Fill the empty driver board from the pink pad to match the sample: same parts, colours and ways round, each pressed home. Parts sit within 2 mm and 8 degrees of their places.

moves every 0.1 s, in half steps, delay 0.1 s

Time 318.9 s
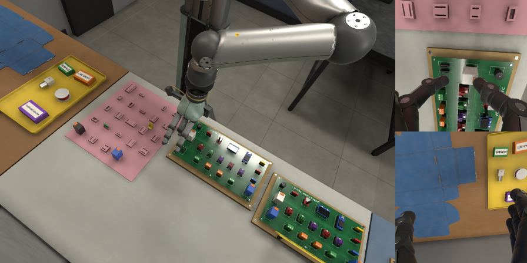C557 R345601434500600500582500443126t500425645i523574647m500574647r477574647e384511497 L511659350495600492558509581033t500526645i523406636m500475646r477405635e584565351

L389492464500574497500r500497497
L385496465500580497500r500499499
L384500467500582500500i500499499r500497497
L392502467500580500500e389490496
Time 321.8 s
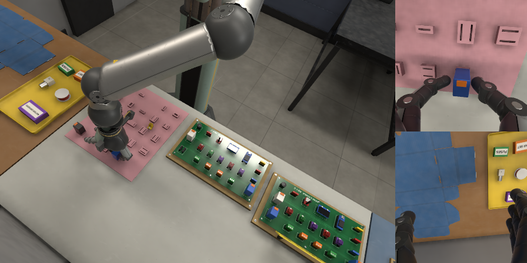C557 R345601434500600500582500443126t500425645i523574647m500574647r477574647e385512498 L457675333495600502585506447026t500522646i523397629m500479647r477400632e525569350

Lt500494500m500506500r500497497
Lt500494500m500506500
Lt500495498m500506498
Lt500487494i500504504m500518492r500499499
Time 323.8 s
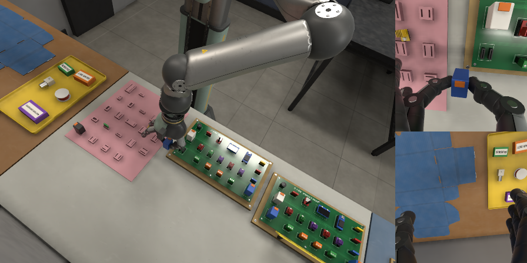C557 R345601434500600500582500443126t500425645i523574647m500574647r477574647e385512498 L500664339494600502585506447014t500516645i523416642m500484646r477422645e569561347

L554506509
L534508507i500502501r500501500e522496506
L516512504e501500501
L503510500
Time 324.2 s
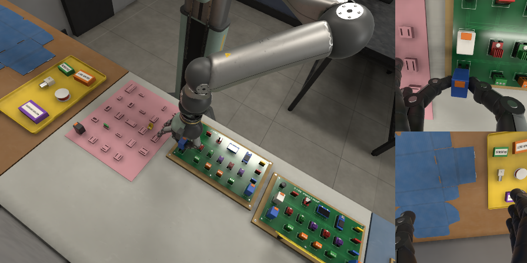C557 R345600434500600500582500443126t500425645i523574647m500574647r477574647e385512497 L510666340495600502585506447014t500516645i523417643m500484646r477422645e579561349

hold
hold
hold
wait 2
L503500500500500503500
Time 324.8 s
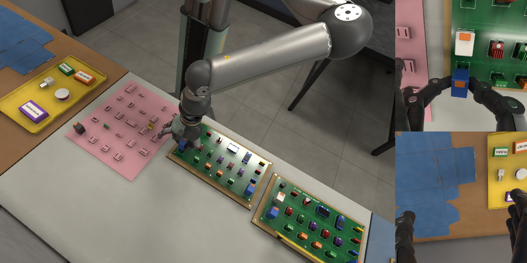C557 R345601434500600500582500443126t500425645i523574647m500574647r477574647e385512498 L510667340495600502585506447014t500516645i523418644m500484646r477423645e579561349

L503504500
L504508501
L503510503
L501512501
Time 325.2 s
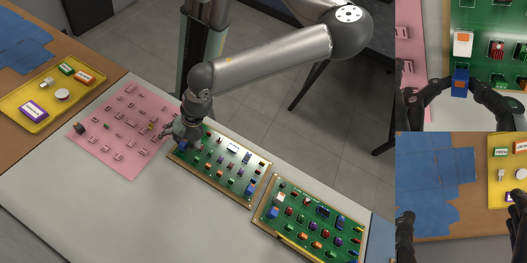C557 R345601434500600500582500443126t500425645i523574647m500574647r477574647e385512498 L511668340493600503585507447014t500516645i523418644m500484646r477423645e580562350

L504512501
L506514503
L506518503
L506520503
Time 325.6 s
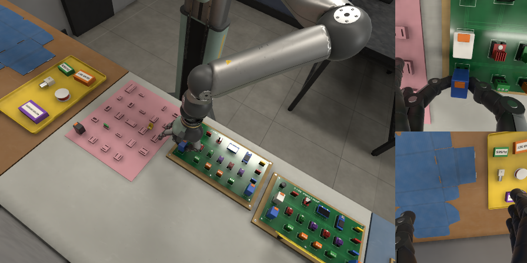C557 R345601434500600500582500443126t500425645i523574647m500574647r477574647e385512497 L511670340493600502585507447014t500516644i523418644m500484646r477423645e580563349

L506522503
L507522501
L509524502
L501500501500500500500
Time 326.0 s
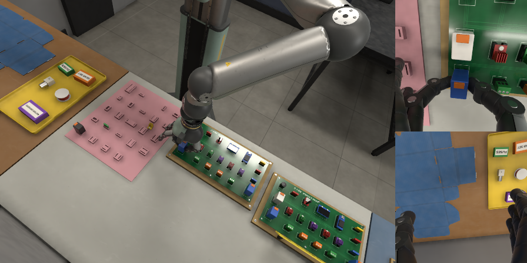C557 R345601434500600499582500443126t500425645i523574647m500574647r477574647e385512497 L511671340493600502585507447014t500515644i523418644m500483646r477423645e580564349

L501498501
hold
Lt500479490i500501500m500533483
hold
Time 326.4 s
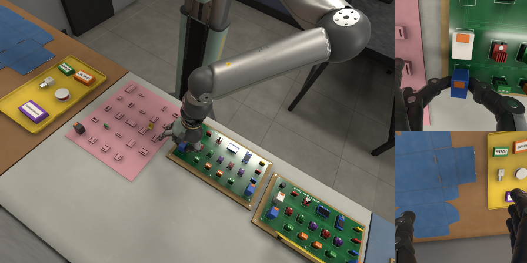C557 R345601434500600500582500443126t500425645i523574647m500574647r477574647e385512497 L511671340493600503585507447014t500515644i523418644m500483646r477423645e580564350

hold
L503502503t500486494i500501500m500522491
Lt500497499i500499500m500506499
Lt500501500i500499500m500500501
Lm500499500
Lt500501500
L501498501m500500499
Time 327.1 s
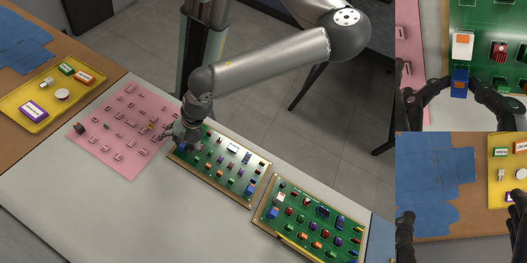C557 R345601434500600500582500443126t500425645i523574647m500574647r477574647e385512497 L511671340493600502585507447018t500517644i523418644m500481647r477423645e580564350

L501490501t500504500i500499499m500497499r500498499
L501482501t500505500
L501474501
L501466501i500492495m500499500r500490495
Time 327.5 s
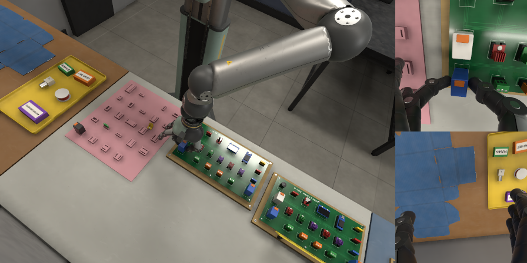C557 R345601434500600500582500443126t500425645i523574647m500574647r477574647e385512497 L511669340493600502585507447023t500520644i523418643m500479646r477422645e581563350

L501462501t500502500i500487492m500500501r500484491
L501464501i500487491m500500501
L501476501i500489492r500488492
Li500491493r500491493
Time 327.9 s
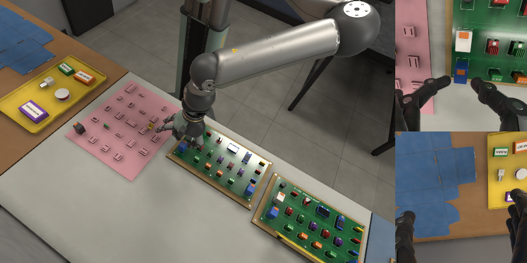C557 R345601434500600500582500443126t500425645i523574647m500574647r477574647e385512498 L511662340493600502585507447027t500523645i523407637m500478646r477409638e583560350

Lt500501500r500492494
Li500496497
L501498501503496500500t500502500m500498500r500497497
L501488501503480500500t500506500i500499499m500495500r500499499
